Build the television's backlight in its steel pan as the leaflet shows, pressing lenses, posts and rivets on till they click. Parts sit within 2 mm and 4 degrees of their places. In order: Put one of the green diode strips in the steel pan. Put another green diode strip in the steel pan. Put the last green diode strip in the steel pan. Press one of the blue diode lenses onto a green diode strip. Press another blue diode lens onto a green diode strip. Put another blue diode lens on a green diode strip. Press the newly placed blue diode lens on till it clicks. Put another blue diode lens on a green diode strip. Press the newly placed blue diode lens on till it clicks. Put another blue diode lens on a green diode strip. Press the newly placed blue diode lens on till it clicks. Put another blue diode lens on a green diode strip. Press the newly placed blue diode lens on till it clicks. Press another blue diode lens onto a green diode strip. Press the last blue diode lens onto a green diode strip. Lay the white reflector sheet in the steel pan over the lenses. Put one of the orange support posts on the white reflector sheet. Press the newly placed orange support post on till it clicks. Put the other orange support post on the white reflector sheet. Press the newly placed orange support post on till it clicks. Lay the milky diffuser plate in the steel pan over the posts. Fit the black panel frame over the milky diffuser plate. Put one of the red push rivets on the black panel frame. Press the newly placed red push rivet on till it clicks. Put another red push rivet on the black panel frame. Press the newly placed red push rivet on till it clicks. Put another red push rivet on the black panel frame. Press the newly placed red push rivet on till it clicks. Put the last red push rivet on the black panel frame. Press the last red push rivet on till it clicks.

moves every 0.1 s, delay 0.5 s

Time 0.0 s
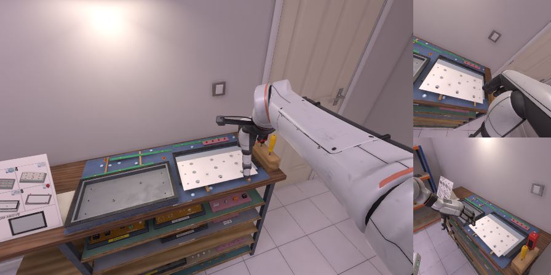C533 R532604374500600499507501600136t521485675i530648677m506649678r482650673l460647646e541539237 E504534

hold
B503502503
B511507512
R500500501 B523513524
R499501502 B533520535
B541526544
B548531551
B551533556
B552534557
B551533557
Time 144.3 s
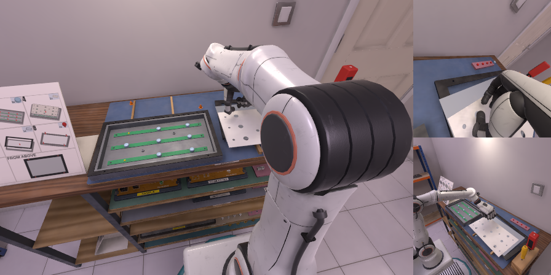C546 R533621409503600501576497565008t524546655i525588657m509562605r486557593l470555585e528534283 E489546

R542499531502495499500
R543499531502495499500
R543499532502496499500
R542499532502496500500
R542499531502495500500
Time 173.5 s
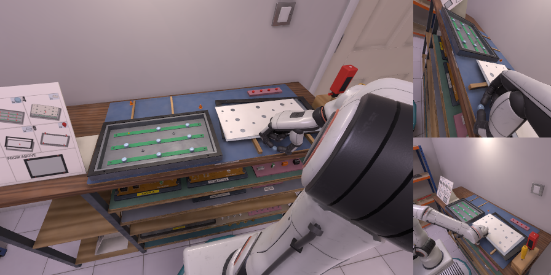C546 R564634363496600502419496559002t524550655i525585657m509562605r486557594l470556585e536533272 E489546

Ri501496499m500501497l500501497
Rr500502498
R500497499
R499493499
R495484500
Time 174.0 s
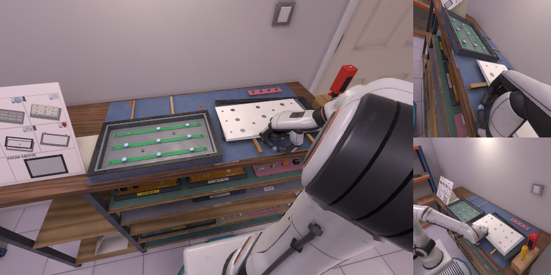C546 R564634363496600502419496559001t524550654i525584657m509562598r486557588l470557579e536533272 E489546

R489476502500499500500
R475474504500498500500
R461477506500497500500
R451484506500497500500
R448491507500497500500
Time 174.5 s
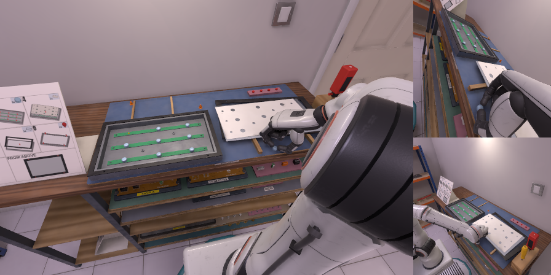C546 R564632363496600502419495559000t524551654i526582657m509562596r486559585l470557577e535532271 E489546

R446496507500497501500
R447498508500497501500
R447500508501497501500
R447500507501497502500
R446499507501497502500
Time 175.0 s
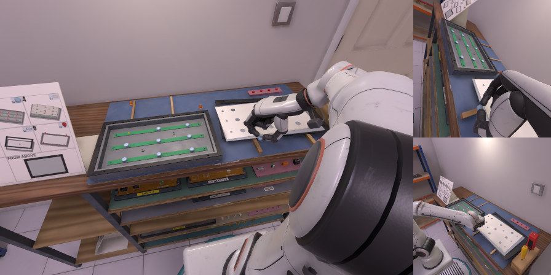C546 R545620366497600502417497555000t524551654i526582657m509562596r486559585l470557577e529532264 E489546

R447499508501497502500
R446500508501497502500
R448500507501497502500
R447500507501497502500
R447500508502497502500
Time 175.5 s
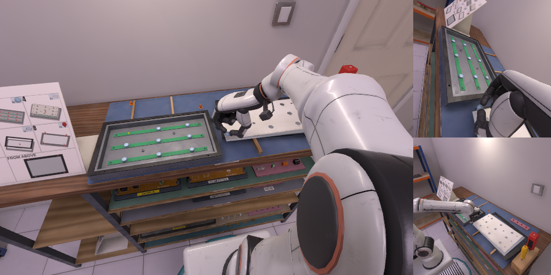C546 R516620370498600501414498550000t524551654i526582657m509562596r486559585l470557577e529533259 E489546

R446499508502497502500t501504499i500497498m500500499r499500499
R447499508501497502500
R448500508501497501500
R447500508501497501500
R447500507501497502500
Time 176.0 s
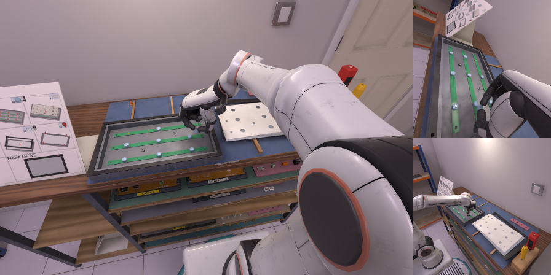C546 R487620374497600500411498545000t524551654i526582657m509562596r486559585l470557577e532532263 E489546

R447500508501497502500
R448500508501497502500
R448501508501497502500
R449505507501497502500
R452508507501497502500
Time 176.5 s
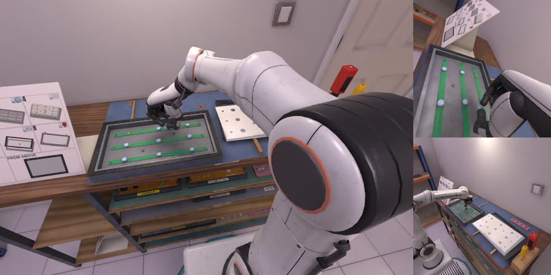C546 R458620379498600501408498539000t524551655i526583656m509562595r486559585l469557577e529533274 E489546

R464513506
R478516504501499502500
R490511502
R498503501
hold
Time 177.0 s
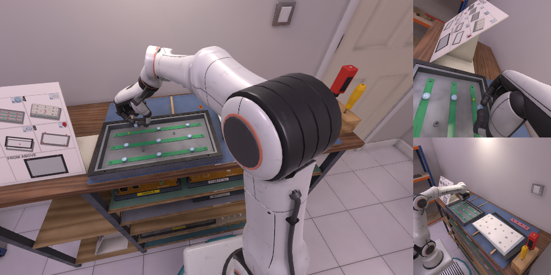C546 R430621383498600501406498534000t524551655i526583656m509562595r486559585l469557577e519536288 E489546

hold
hold
hold
hold
R502498500
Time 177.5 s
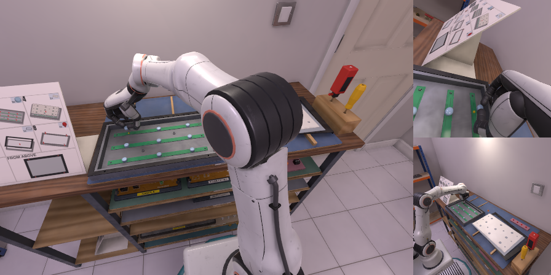C546 R421626384496600501405496532000t524551655i526583656m509562595r486559585l469557577e513539294 E489546

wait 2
R502499499
hold
R501502498
R501507496
R502510495
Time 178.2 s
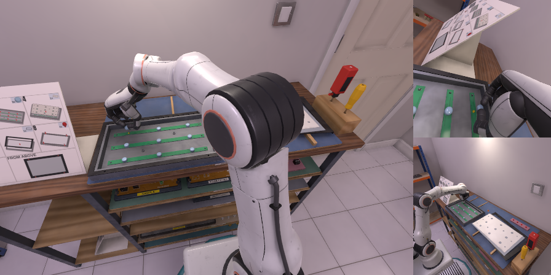C546 R421626384496600501405496532000t524551655i526583656m509562595r486559585l469557577e513539294 E489546

R502509497
R501505499500500500500
R501504500
R501503500
R501502499
R501501499
hold
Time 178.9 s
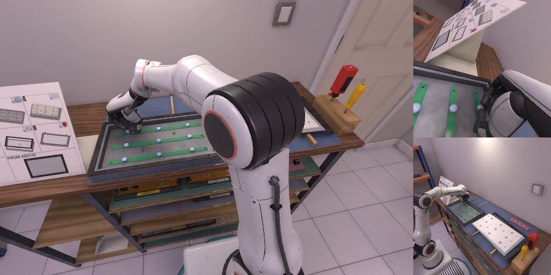C546 R421630383496600501405496532000t524551655i526583656m509562595r486559585l469557577e513539294 E489546

hold
R501503499m500500502r500500501l501500501
R501505499m500500503r500500502l501499502
R501508499m500500503r500500503
R501510499m500500503l500499502
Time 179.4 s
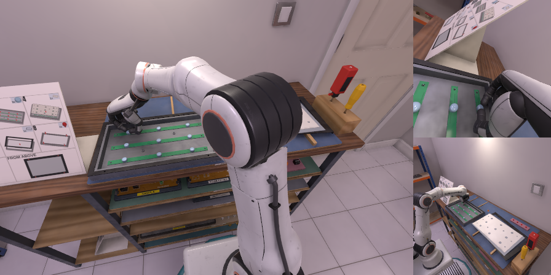C546 R421632383496600501405496532000t524551655i526583656m509562595r486559585l469557577e513539294 E489546

R501512499
R501513499t500503500i500497500m500500501
Rt500501500i500499500m500500499l501500500
Rt500500501i500500501l501500499
Rt500499501i500501501
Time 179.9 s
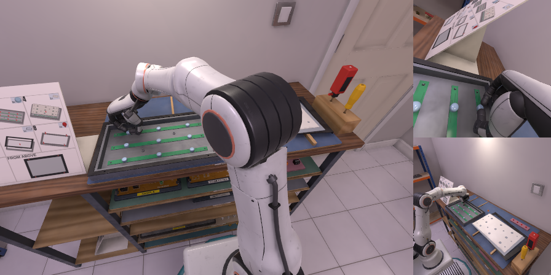C546 R421632383496600502405495532000t524551654i526583656m509562598r486558587l470556579e512539295 E489546

Rt500498501i499502501
R502508499t500497501i499503501
R501504499
R501500499i499502502
R501497499t500496503
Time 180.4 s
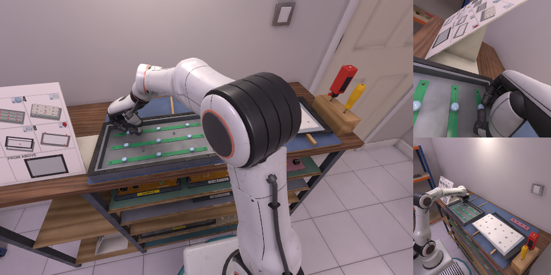C546 R421633383495600502405495532001t524550653i526583654m509562598r486558588l470556580e512539295 E489546

R501495499
R501494500t501497502i500501501
Rt500499500m500500501r500500501l500500501
Rm500500503r500500503l500500502
Rm500499505r500499504l500500502
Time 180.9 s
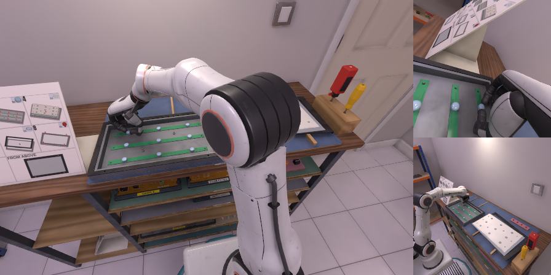C546 R421633383496600501405496532003t524549652i525585655m509562598r486558588l470556579e512539295 E489546

Rr500500503l501500502
R502496499t500498500i499503500m500500503r500500502l501500502
R503483499500501500500t500492501i499508500m500501503r500499502l501500502
R506469501500503500500t499487501i498513500l500500502
R516465505499508500500t497484509i497516509
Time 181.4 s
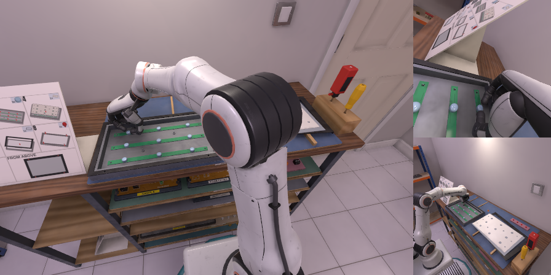C546 R421632383496600501405496532007t524546654i525587656m509562599r486558589l469556580e513539294 E489546

R527470509499514500500t496485516i497517519
R532481511499517500500t498484519i498516519
R533491511498517500500t502484513i500511510
R534497512498518500500t501489506i501509503
R534499512499518500500
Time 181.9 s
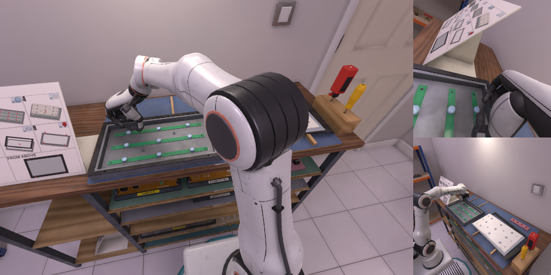C546 R422625383496600501406496534018t524539655i524595657m509562605r486557593l470556583e514538292 E489546

R533500511500518500500t499498500i500503500
R533500511500518500500
R533499512499518500500
R533500512499518500500
R534500512499518500500
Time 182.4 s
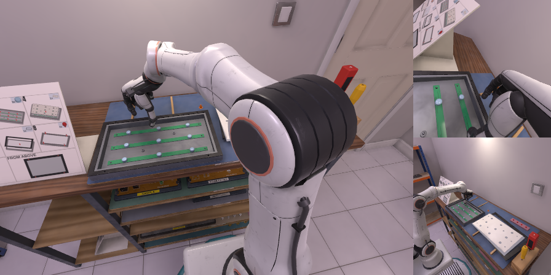C546 R438616389495600499421497561056t523513677i521619678m509562605r486557594l469556584e521535285 E489546

R534500511499517500500
R533500511500517500500
R533500511500518500500
R533500512500518500500
R534500512499518500500
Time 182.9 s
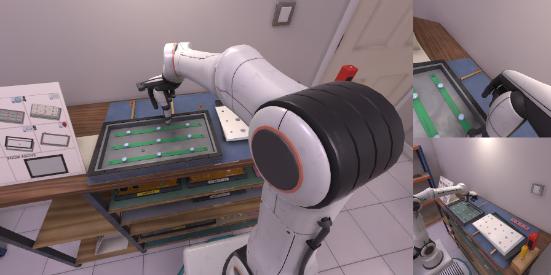C546 R456616396493600499446497584059t522511677i521622678m509562605r486557594l469556584e526533279 E489546

R533500511499518500500
R533499511500518500500
R533500511500518500500
R533500511500518500500
R533500512500518500500
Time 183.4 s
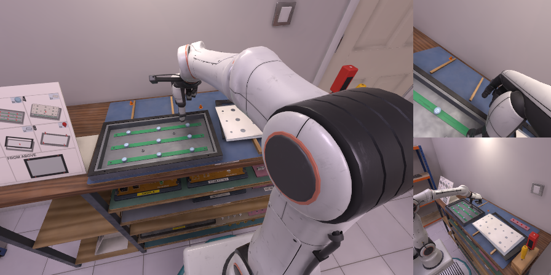C546 R474616403491600501477497597059t522511677i521622678m509562605r486557594l469556584e528533276 E489546

R533500512500518500500
R533501511500518500500
R533501511500518500500
R533500511500518500500
R533500511501518500500
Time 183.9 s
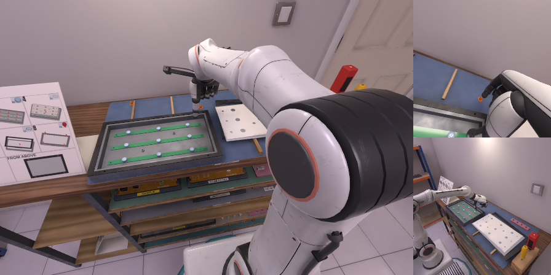C546 R491616409489599503512499599059t522511677i521622678m509562605r486557594l469556584e529533276 E489546

R532500511501518500500
R532501511500518500500
R532500512500518500500
R533501512501518500500
R532500511501518500500
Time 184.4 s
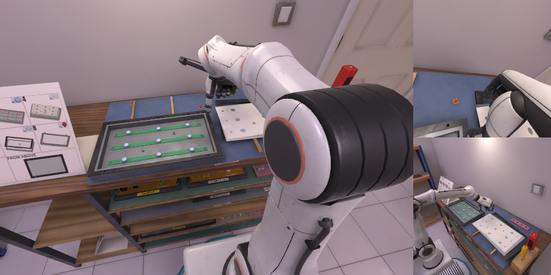C546 R509616416488599506544499590059t522511677i521622678m509562605r486557594l469556584e528533280 E489546

R533500511501518501500
R532500511501518501500
R532501511500518500500
R532501511500518500500
R532501512501518500500
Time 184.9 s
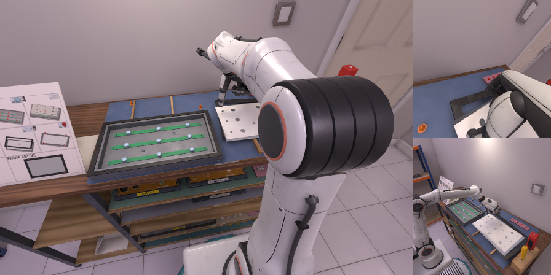C546 R527616423490599511572499570059t522511677i521622678m509562605r486557594l469556584e528535287 E489546

R531502511501517500500
R529504510501516499500
R524508508501513499500
R517510505501510500500
R509507502
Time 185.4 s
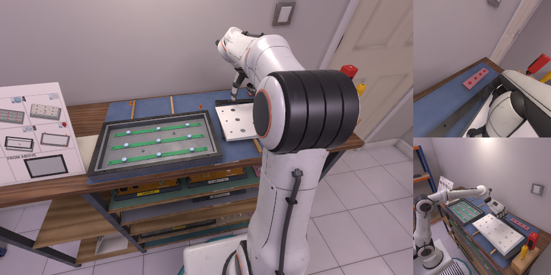C546 R545616429492598516591501541059t522511677i521622678m509562605r486557594l469556584e529538298 E489546

hold
R499499499500500499500
hold
hold
hold
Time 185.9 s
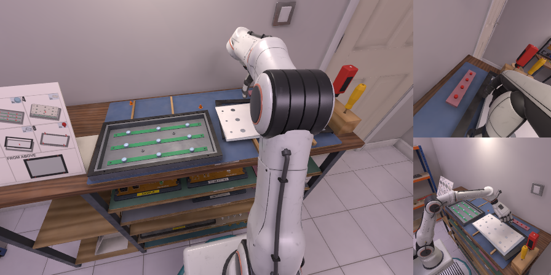C546 R559620434496598519599501515059t522511677i521622678m509562605r486557594l469556584e531543309 E489546

hold
hold
R499499499
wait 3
R500505499
R499511499
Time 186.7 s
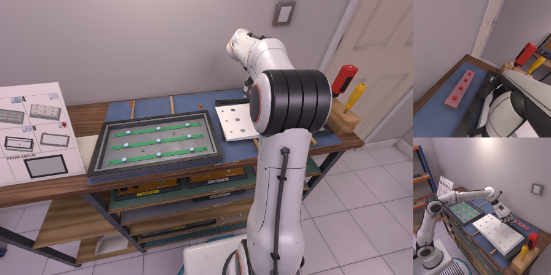C546 R559620435497598519599500514059t522511677i521622678m509562605r486557594l469556584e531544309 E489546

R499512499
R500509499
R500504498
R501502497
R501500493
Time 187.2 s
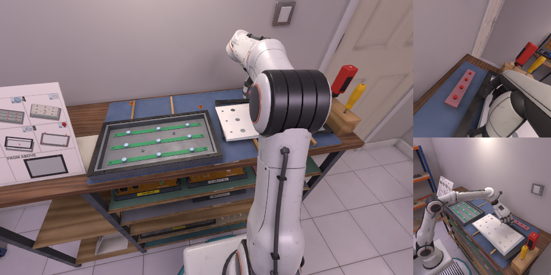C546 R559622435497598519599500514059t522511677i521622678m509562605r486557594l469556584e531544310 E489546

R502499488500499500500
R503498479
R504499472500499500500
R504499469500499500500
R505499468499498500500
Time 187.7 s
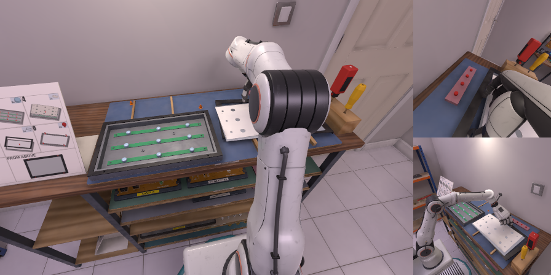C546 R559626434497598519599500514059t522511677i521622678m509562605r486557594l469556584e530544310 E489546

R505499469i499501501
R505499470
R503499478499500500500
R502499487
R501497496t500507500i501496500m500500499r500500499
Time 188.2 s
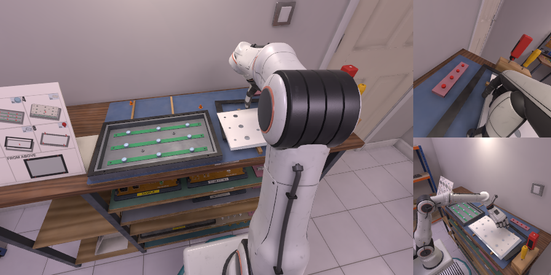C546 R561625421497598520599500517059t522511677i522622678m509562605r486557594l469556584e531538299 E489546

R500492500t500518499i501485499m500500496r500501496l501500497
R500485502t501527498i502475498m500499495r500500496l501501496
R500481501t500492500i500505499m500500501r500500502l501500501
R500487500t499483501r500500503l500500503
hold
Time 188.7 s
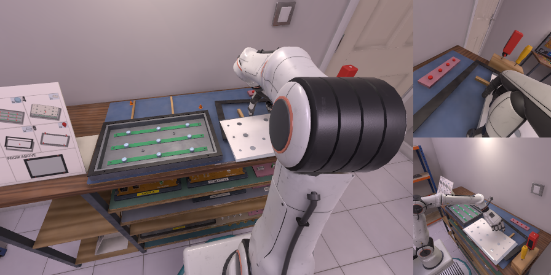C546 R562625410497598519598500518060t522511677i521623679m509562605r486557594l469556584e532535287 E489546

Rr500500501l500499501
hold
R500499499500499500500t500506500i499496501
R501499497499495500500t501510498i500490498
R502499495499490500500t500512492i500487492
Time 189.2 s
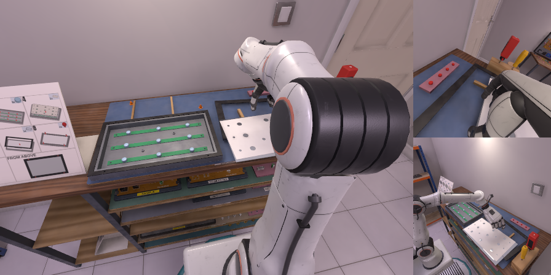C546 R562619411497598519598500518055t522514677i522620678m509562605r486557593l470556584e532535286 E489546

R502499493499486500500t500511486i500488486
R501499492499484499500t500507487i502490482
R502499492498483499500i501497491
R502499492498482500500t502505491i501499498
R502498492499483500500i500499497
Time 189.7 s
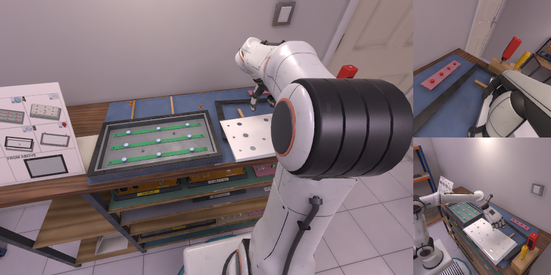C546 R563619410496598517597500523048t522519676i521614677m509562605r486557594l470555585e532534286 E489546

R502499492499483499500t501502496
R502499492499483499500t501500499
R501499492498483499500t501499499
R501499492498483499500t500500499
R502499492499483499500
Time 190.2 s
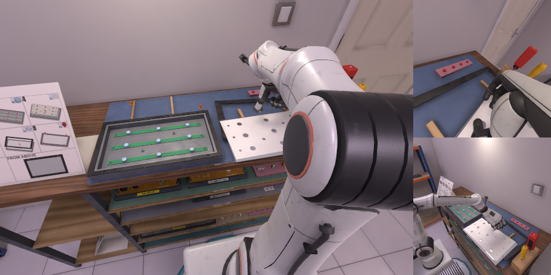C546 R563619406492599511585501553030t523531658i523603660m509562605r486557594l470555585e532533277 E489546

R502499492499483499500t499500500
R501499492499483499500
R501500492499483498500
R501500492499483498500
R501499492499483499500
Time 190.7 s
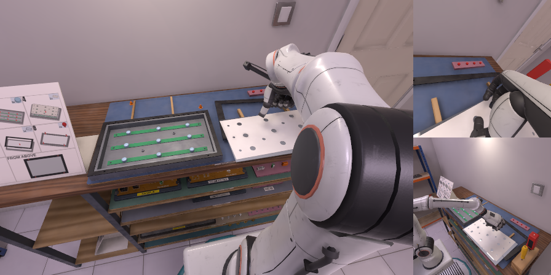C546 R564619402491599505566502575028t524532655i523601656m509562605r486557594l470555585e532532271 E489546

R502500492499483499500
R501500492500483498500
R501501492499483498500
R501501492499483498500
R501502492500483499500
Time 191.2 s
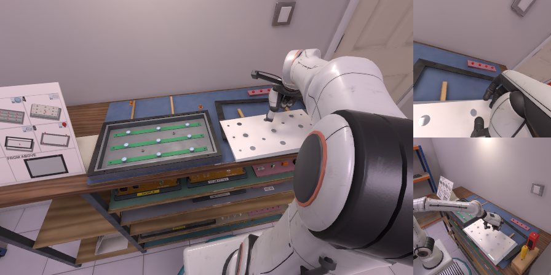C546 R564619397493600500535502594028t523532655i523601656m509562605r486557594l470555585e532532268 E489546

R501503492500483499500
R501505492499484498500
R501507494499487498500
R500508495500490499500
R500505497
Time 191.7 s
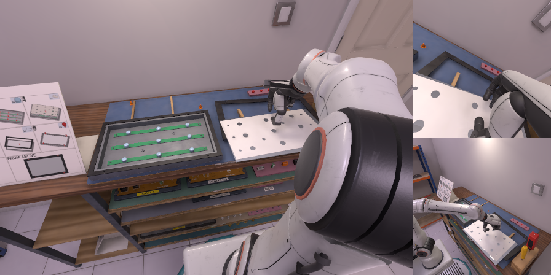C546 R565620393498600497503503600028t523532655i523601656m509562605r486557594l470555585e532532268 E489546

hold
hold
R500507499501500500500
R500513499
R500514499501500501500
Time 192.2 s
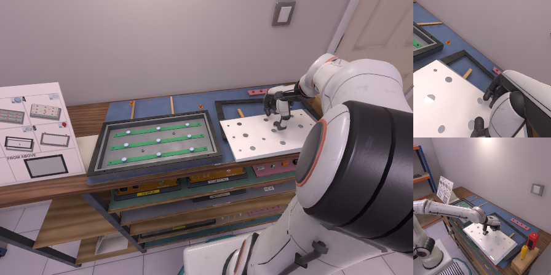C546 R565623390501600497478503598028t523532655i523601656m509562605r486557594l470555585e533532270 E489546

R500509500
R500506499
R500503500
R499501505
R497501511
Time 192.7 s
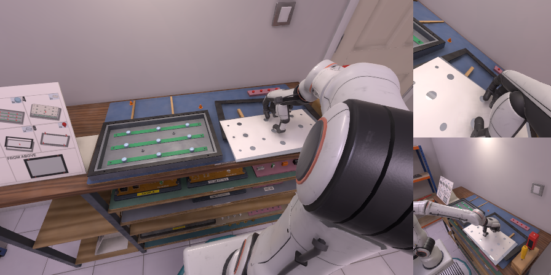C546 R565627390501600498478502598028t523532655i523601656m509562605r486557594l470555585e533532271 E489546

R495501518
R494501524i500501501
R494502526
R493502527
R493502527
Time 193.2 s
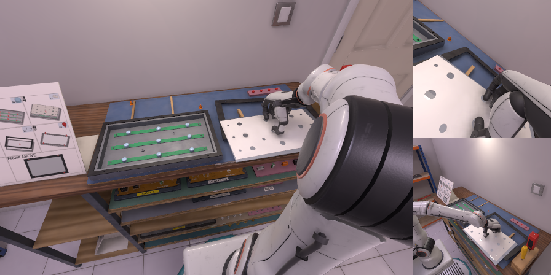C546 R565629392500600499478501598028t523532655i523601656m509562605r486557594l470555585e534533272 E489546

R494501526
R494501526
R494501526
R495501523t500501500
R496501517500500500500
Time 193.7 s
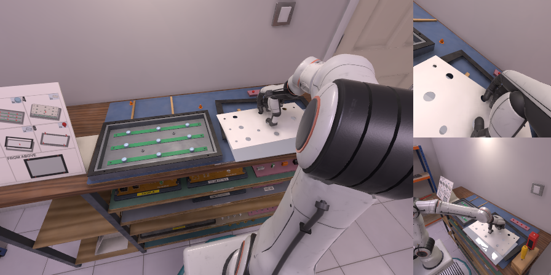C546 R562630405500600498478502598029t523531654i523601657m509562605r486557594l470555585e537534282 E489546

R498501508499500499500
R500501500499500499500
R500502497499500500500i500500499
R500502498
hold
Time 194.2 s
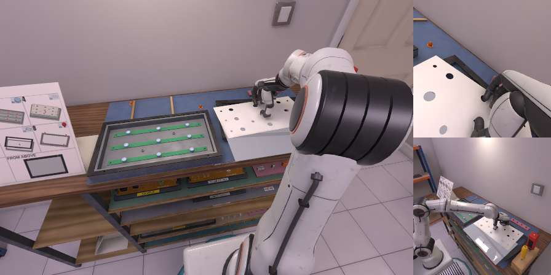C546 R559630418500600497478503598029t523532654i523601657m509562605r486557594l470555585e540537293 E489546

hold
Rt501505501i500498501
Rt501507501i500495501
Rt500501501
Rt500499500i500499500
